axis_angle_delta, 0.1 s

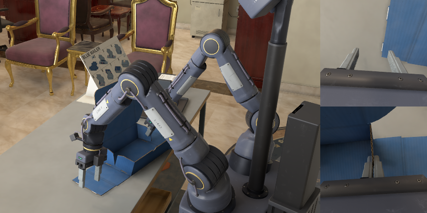R 536 -114 53, 46 0 -89, 1 -100 0, 2. L 469 308 64, 0 18 -98, 2 -98 -18, 66. Base. Camera -439 1104 945, 54 -72 -44, -79 -61 2

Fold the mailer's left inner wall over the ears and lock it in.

right position: -0.3 0.0 -0.7; rotation: -0.05 0.98 0.17 1.7; gripper: 0.0
left position: -0.7 3.0 -2.9; rotation: 0.99 0.15 -0.01 1.2
base: 0.0 0.0 0.0
